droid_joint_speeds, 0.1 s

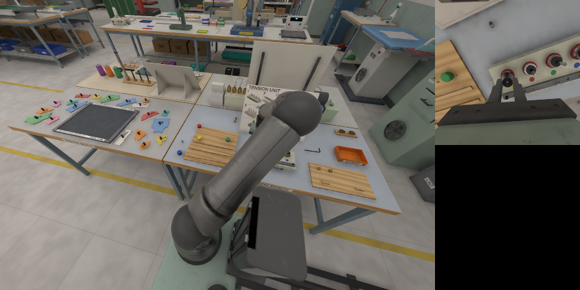R joints 135 45 37 98 145 -49 -158, -130 -516 89, 0 0 -100, -97 25 0, 22. Torso joints 509. Base. Camera -48 75 736, 16 -62 -77, -97 -25 0

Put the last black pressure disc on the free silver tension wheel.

[-0.01, 0.03, -0.02, 0.02, -0.03, 0.04, 0.02, 0.85, 0.000, 0.000, 0.000, 0.00]
